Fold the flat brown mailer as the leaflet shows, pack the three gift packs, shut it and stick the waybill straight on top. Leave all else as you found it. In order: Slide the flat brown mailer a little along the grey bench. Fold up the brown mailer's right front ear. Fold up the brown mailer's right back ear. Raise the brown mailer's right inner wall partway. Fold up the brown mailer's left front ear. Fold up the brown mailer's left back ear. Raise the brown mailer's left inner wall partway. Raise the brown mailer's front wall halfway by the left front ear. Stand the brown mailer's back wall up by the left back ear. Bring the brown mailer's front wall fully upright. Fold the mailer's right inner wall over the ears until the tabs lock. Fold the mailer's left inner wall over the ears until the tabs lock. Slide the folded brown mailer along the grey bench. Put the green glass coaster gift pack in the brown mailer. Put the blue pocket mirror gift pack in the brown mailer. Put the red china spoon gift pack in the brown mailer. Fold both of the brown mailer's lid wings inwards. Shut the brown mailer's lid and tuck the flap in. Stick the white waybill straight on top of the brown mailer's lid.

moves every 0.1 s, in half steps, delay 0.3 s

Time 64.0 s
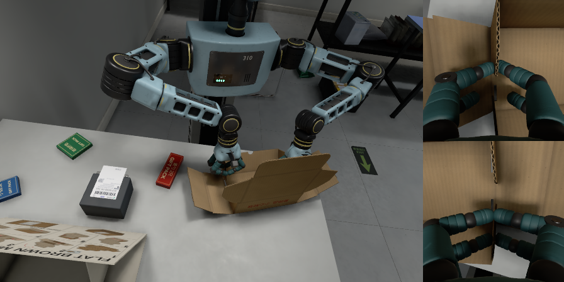C549 R531675366512597478403507476000t519494608i519507608m481508609r481492609e453595381 L591680371497593464402490482000t519508630i519495624m481474610r481526610e650613439

R508518468473500495500
R507520470475500496500m500499499
R507520474478500495500
R507520479482500495500
R505514487488500496500
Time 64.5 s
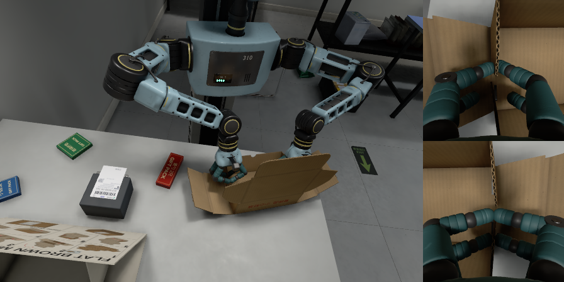C549 R533677359515591462403506475000t519494609i519507608m481508608r481492609e455595380 L591680371497593464402490482000t519508630i519495624m481474610r481526610e650613439

hold
hold
L500502500
hold
hold
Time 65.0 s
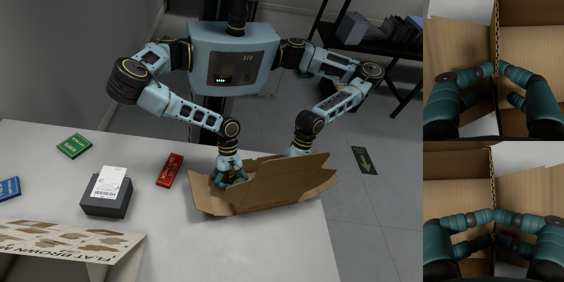C549 R534680355518587453403506475000t519494609i519507607m481508608r481492608e457597379 L591681371497593464402490482000t519508629i519495624m481474610r481526610e650613439

Lm500506504r500494504
hold
Lm500506504r500494504
Lm500506504r500494504
Lm500506503r500494503
Lm500506503r500494503
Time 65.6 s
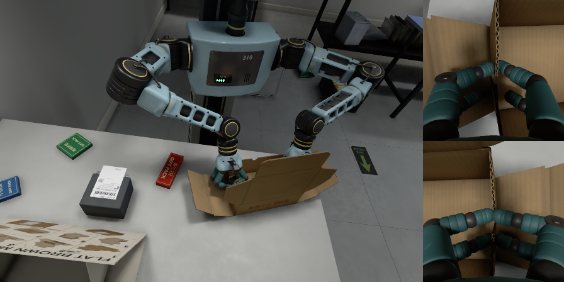C549 R534680355518587453403506475000t519494609i519507607m481508608r481492608e457597379 L591681371497593464402490482000t519508629i519495624m481479613r481521614e650613439

Lm500507503r500493503
hold
Ri500501501
hold
hold
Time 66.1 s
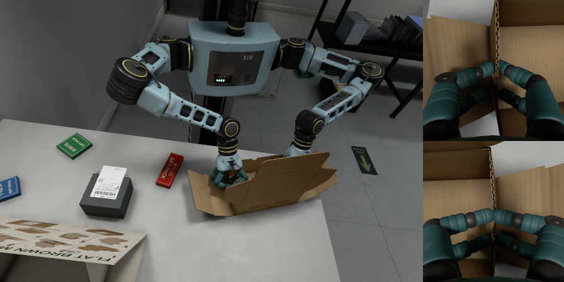C549 R534680355518586453403506475000t519494609i519507607m481508608r481492608e457597379 L591681371497593464402490482000t519508629i519495624m481487618r481514618e650613439

Ri500500501 Lm500507502r500493502
hold
Lm500507502r500493502
Lm500507502r500493502
Lm500507501
R500504500500500500500 Lm500507501r500493501
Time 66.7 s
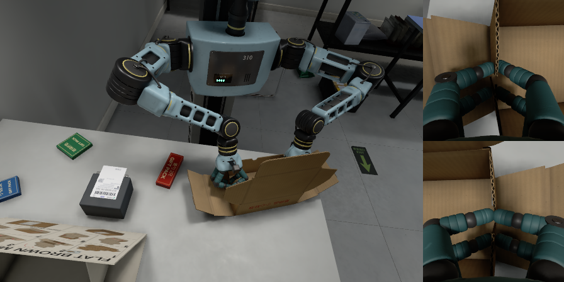C549 R534680355518586453403506475000t519494609i519507606m481508608r481492609e457597379 L591681371497593464402490482000t519508630i519495624m481492621r481508621e650613439

hold
Rm500498499
Ri500501502
hold
hold
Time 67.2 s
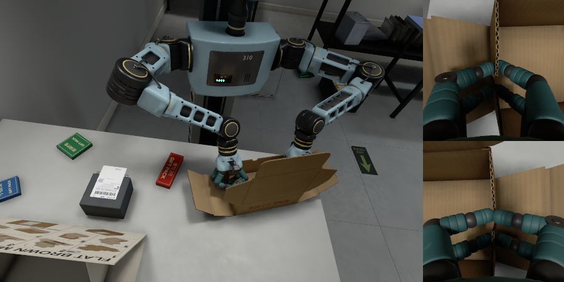C549 R534680355518586453403506475000t519494608i519506606m481509609r481492609e457597379 L591680371497593464402490482000t519508630i519495624m481494625r481509627e650613439

R497500501t500497502i500503504m500500501r500499501 L500504500498500499500
R497498501t500487508i500514511m500511508r500488508 L500504500495500497500
R497494501t500473514i500529517m500524513r500477512 L500506500490500497500
R499490502t500469512i500533517m500530513r500471512 L500506500488500496500
R498486499t500477507i500537515r500476508 L500508500488500496500
R498474499502500501500i500518505r500485504 L499508502487500495500
R495450504509500505500i500506501 L499508502488500498500
